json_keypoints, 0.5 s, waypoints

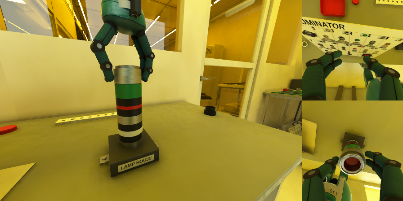R 428 -85 204, 0 1 -100, 31 -95 0, 63, tips 0 -42 146, 12 38 146, -12 39 147. L 359 330 305, 24 0 -97, 0 -100 0, 51, tips 0 35 145, 12 -33 146, -12 -34 146. Base. Camera 191 -38 197, 89 -39 -22, -40 -91 0
{"right": {"points": [427.8, -85.4, 324.2, 415.5, -45.1, 204.4, 441.0, -124.2, 204.0], "thumb": [0.0, -41.7, 145.7], "index": [11.5, 37.7, 146.5], "middle": [-11.5, 39.1, 147.2]}, "left": {"points": [330.5, 330.3, 422.0, 358.8, 294.5, 305.4, 358.9, 366.0, 305.4], "thumb": [0.0, 34.8, 145.1], "index": [11.5, -33.3, 146.2], "middle": [-11.5, -34.1, 146.4]}, "base": [0.0, 0.0, 0.000]}

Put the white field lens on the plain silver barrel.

{"right": {"points": [427.3, -86.3, 337.3, 414.3, -45.8, 217.2, 440.5, -127.3, 217.3], "thumb": [0.0, -42.4, 145.6], "index": [11.5, 40.6, 146.4], "middle": [-11.5, 40.1, 147.2]}, "left": {"points": [332.5, 348.6, 420.3, 362.1, 310.3, 304.1, 358.2, 386.0, 302.9], "thumb": [0.0, 36.8, 145.1], "index": [11.5, -36.3, 146.2], "middle": [-11.5, -36.1, 146.4]}, "base": [0.1, -0.1, 0.000]}
